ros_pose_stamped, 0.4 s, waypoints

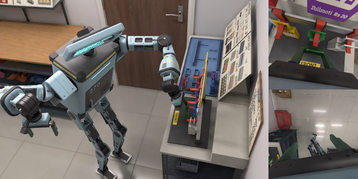R 220 -508 435, 0 -1 -100, -82 -57 1, 110. L 596 216 116, 48 17 -86, 34 -94 0, 58. Base. Camera 1097 -832 1448, -47 54 -70, 81 58 -10
right_pose: {position: {x: 0.2197, y: -0.5079, z: 0.4346}, orientation: {x: 0.887, y: -0.462, z: 0.001, w: 0.004}}
right_gripper: {position: 0.1100}
left_pose: {position: {x: 0.5955, y: 0.2160, z: 0.1160}, orientation: {x: -0.950, y: -0.166, z: -0.259, w: 0.046}}
left_gripper: {position: 0.0583}
base: {forward: 0.0000, left: 0.0000, turn_left: 0.000}

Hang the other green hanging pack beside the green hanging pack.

right_pose: {position: {x: 0.2198, y: -0.5080, z: 0.4346}, orientation: {x: 0.887, y: -0.462, z: 0.000, w: 0.004}}
left_pose: {position: {x: 0.6202, y: 0.2258, z: 0.1128}, orientation: {x: -0.951, y: -0.159, z: -0.260, w: 0.047}}
left_gripper: {position: 0.0550}
base: {forward: -0.0003, left: -0.0002, turn_left: 0.000}
